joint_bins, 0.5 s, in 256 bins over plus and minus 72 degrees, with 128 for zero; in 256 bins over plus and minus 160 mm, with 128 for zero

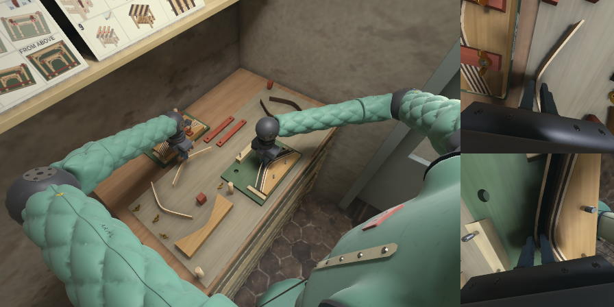R joints 35 53 -63 119 54 -88 140, 582 -244 58, 0 0 -100, -99 -15 0, 13. L joints 84 18 -115 78 89 -62 -17, 841 -1 69, 0 0 -100, -98 -18 0, 13. Torso joints 900. Base. Camera 199 224 914, 48 -36 -80, -66 -75 -5

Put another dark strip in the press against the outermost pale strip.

136 135 128 125 138 130 97 30 128 128 128 128 128 128 128 30 128 128 128 128
